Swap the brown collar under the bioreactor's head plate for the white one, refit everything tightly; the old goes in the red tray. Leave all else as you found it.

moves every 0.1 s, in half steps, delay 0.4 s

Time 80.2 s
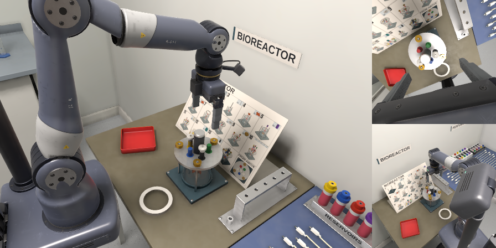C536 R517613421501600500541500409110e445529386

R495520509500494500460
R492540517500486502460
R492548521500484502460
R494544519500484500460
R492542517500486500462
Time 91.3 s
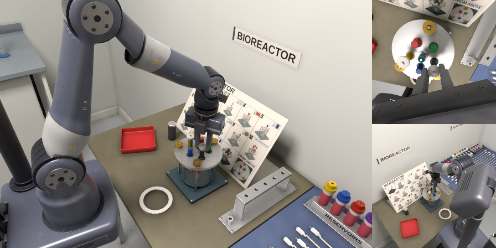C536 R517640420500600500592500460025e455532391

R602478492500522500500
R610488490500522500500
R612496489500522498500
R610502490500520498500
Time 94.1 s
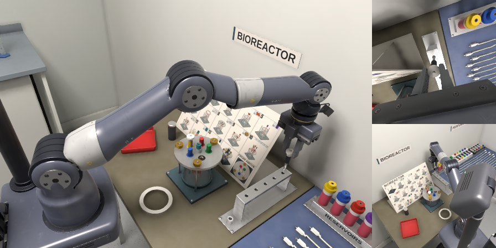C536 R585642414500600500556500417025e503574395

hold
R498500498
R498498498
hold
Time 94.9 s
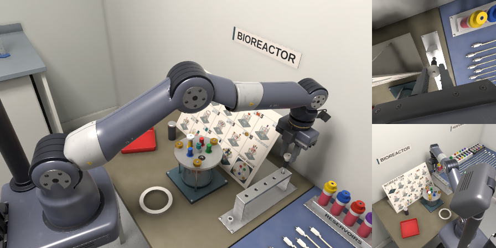C536 R585647414500600500556500417025e503575395

R498522498
R498506500
hold
hold
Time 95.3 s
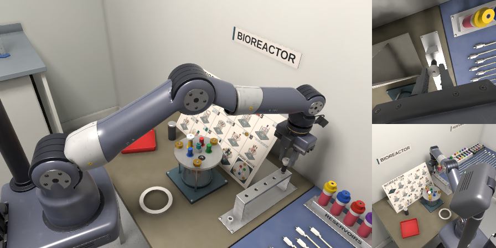C536 R585653414500600500556500417025e504576395

R498500500
R498498500502500500511
hold
R498496498500500500500
hold
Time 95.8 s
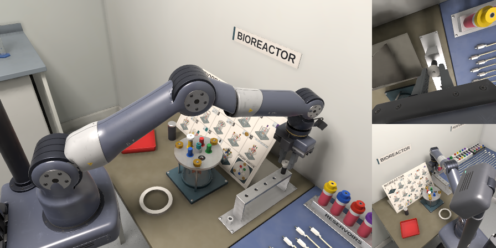C536 R585654414500600500556500417025e505577395

hold
hold
R498470500500502500500
R496440500500504500500
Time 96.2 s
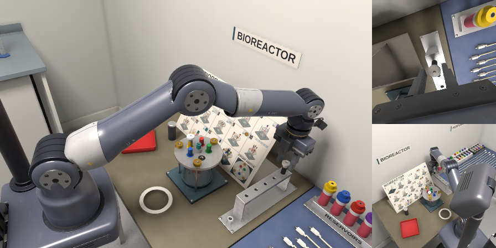C536 R585654414500600500556500417036e504577395

R474422505500510500500
R451424510500514500500
R425432517500518500500
R412448520500518500500
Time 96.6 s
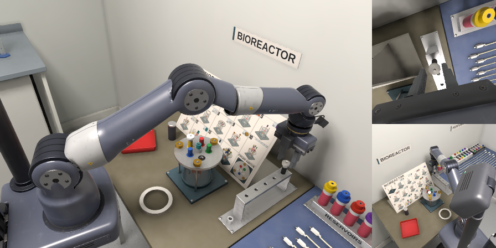C536 R584648414500600500555500416036e503575395

R400460523500518500500
R398472522500518500500
R394478522500518502500
R396484524500518502500
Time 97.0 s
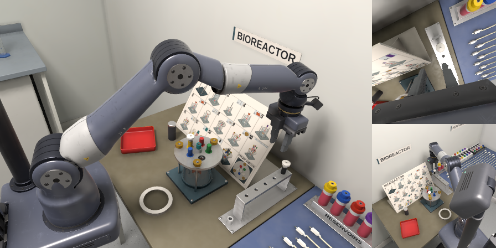C536 R573635417500600500545500411036e495562395

R394490524500518502500
R394494524500518500500
R394500522500518500500
R394506522500518502500
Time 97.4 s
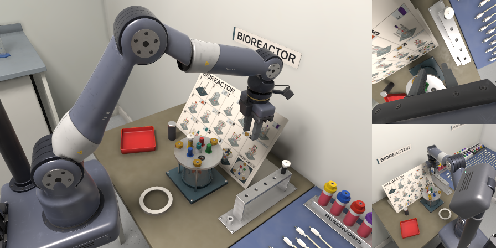C536 R551630423500600500533500406036e478545395

R396514524500518502500
R404522523500516500500
R425532517500518500500
R453536509500516502500
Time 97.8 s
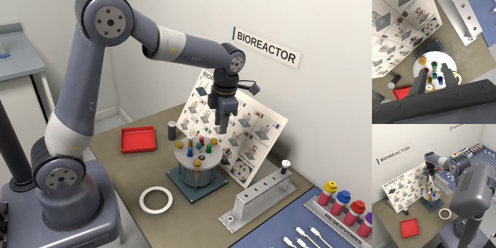C536 R525630429501600500518500402036e458534394

R476524503500510502500
hold
hold
hold
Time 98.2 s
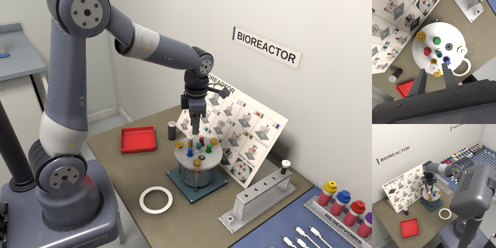C536 R510635434501600500506500400036e451531394

R500500500
hold
R500500498
R502502498
hold
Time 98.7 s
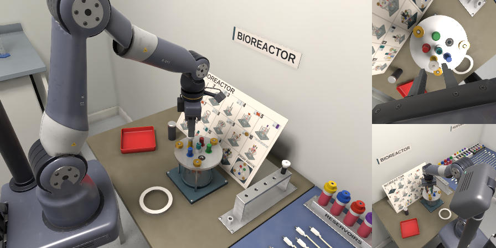C536 R508637434500600500504500400036e450532394

hold
hold
R498518498
R498534498
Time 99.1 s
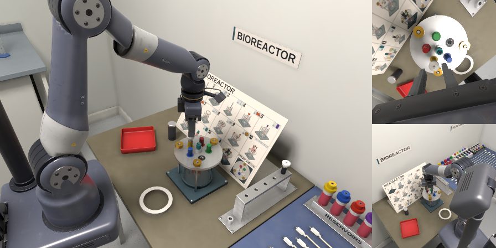C536 R508638434500600500504500400036e451532394

R500532500
R500520498
R500508498
R500502498
hold
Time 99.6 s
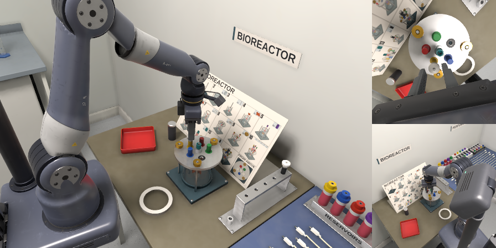C536 R508642434500600500504500400036e453533396

R500500498500500500483
hold
hold
R498498498
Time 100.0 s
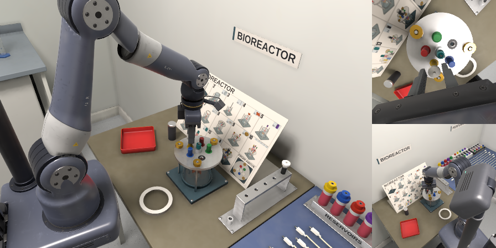C536 R508644434500600500504500400036e454533397

hold
hold
hold
hold
hold
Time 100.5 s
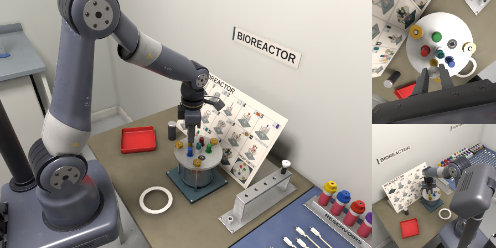C536 R508644434500600500504500400025e454533397

R500498498
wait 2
R500486498
R500470498
R500444498
R500422498
R500402498
R500396498
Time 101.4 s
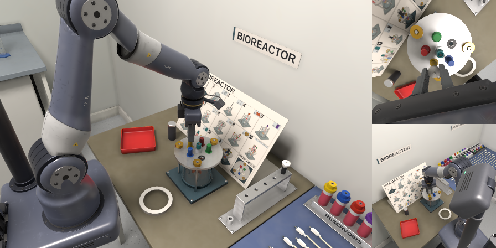C536 R508641434500600500504500400025e452532395

R506408497500498500500
R517428492500494500500
R548454480500486502500
R579472471500482500500
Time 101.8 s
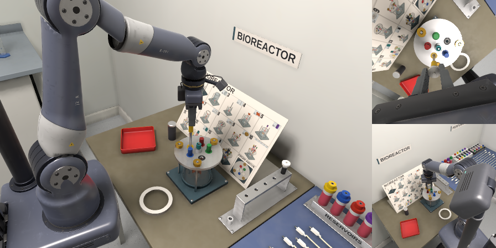C536 R508624434500600500504500400025e446530391

R599488465500480500500
R602494462500480500500
R602502460500480500500
R602506460500480498500
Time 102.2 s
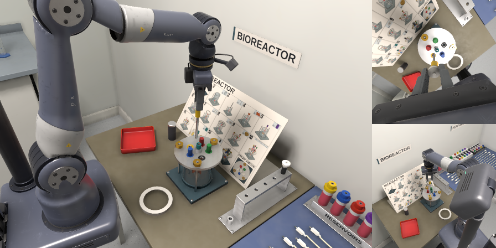C536 R515610431500600500511500401025e444529389

R602510462500480498500
R600514462500482498500
R600522462500482498500
R598530463500480498500
